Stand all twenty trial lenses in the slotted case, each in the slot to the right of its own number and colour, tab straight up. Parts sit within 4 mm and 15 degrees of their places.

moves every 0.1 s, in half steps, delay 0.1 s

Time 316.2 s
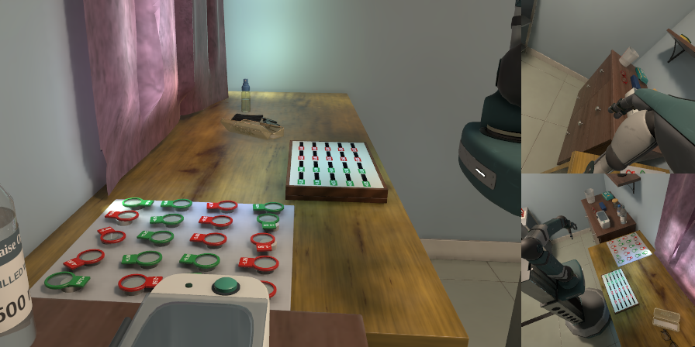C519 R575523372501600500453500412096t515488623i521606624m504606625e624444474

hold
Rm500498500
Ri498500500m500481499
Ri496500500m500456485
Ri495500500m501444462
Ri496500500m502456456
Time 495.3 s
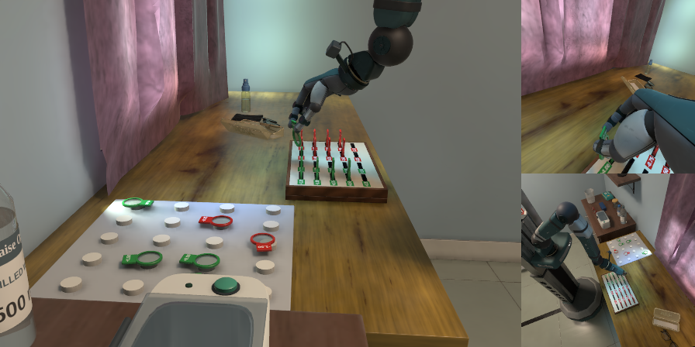C519 R520557489445582486476500597008t515532624i515564625m506545563e572429458

R562536547467554525500
R539546531480534515500
R516548514t500509498i501492498
R505530504t500508498
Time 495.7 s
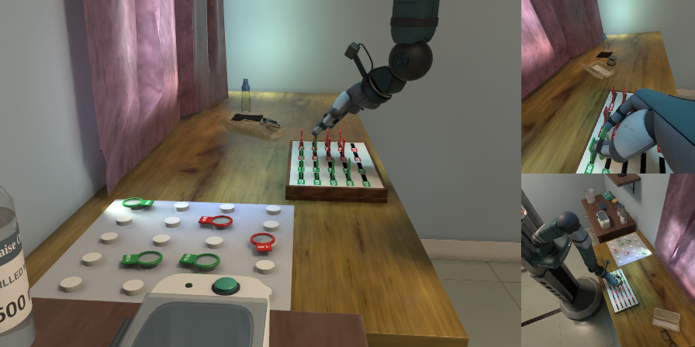C519 R531563498427568493510521597008t515532624i515564625m506545563e573436468

Rt500505499i501496499m500499501
Rm500499502
Rm500499503
hold
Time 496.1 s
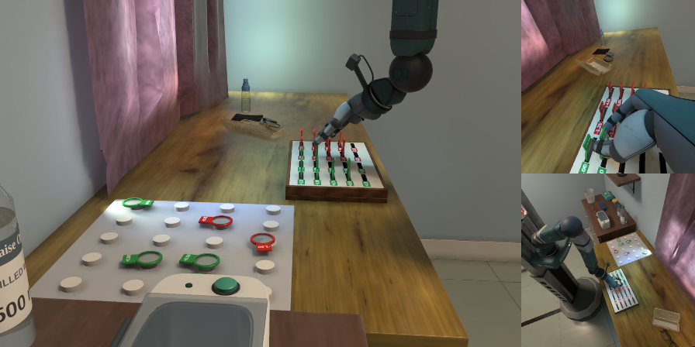C519 R531567499427568493511521597008t514532625i515565625m506545563e572439469

R498502499495500496500
R498502499494500493500
R500504500495500496500
R500508500
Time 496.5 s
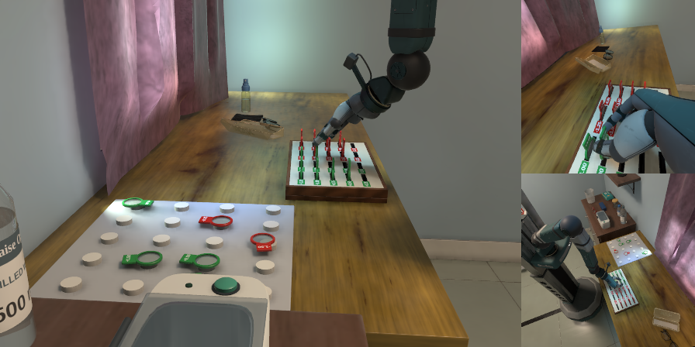C519 R531567498429570491511524597008t514532625i515565625m506544565e573438469

R500516500
R500522500
R500520500
R500516500t501504499i500496499m500500501
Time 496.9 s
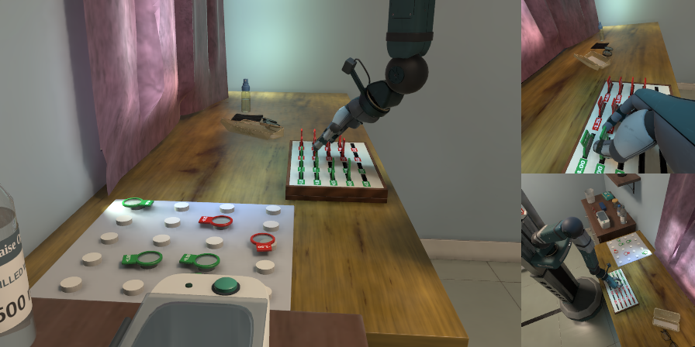C519 R531571498429570491512524596008t514532625i515565625m506544565e572441470

Rt500501500i500499500
R500504500t500499500i500501500m500500499
Rt500497500i500503500m500500499
Rt500495500i500505500
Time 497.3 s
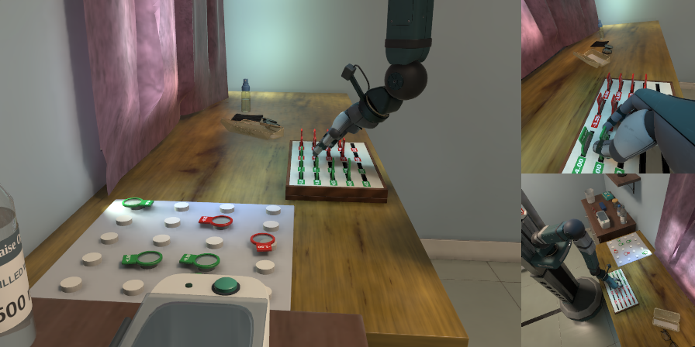C519 R531573498429570491512524596009t514531625i515566625m507544566e571443471

hold
Rt500494500i500501500m500500504
Rt501497500m500500506
Rm500500506
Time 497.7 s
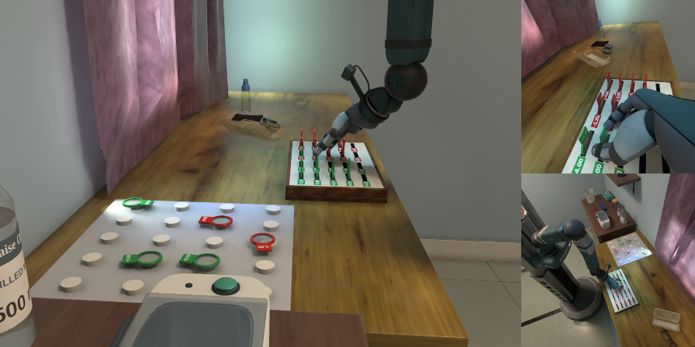C519 R531573498429570491512524596016t514526625i515570625m507544566e571443471

Rm500500505
Rm500499503
Rm500500502
Rm500500502
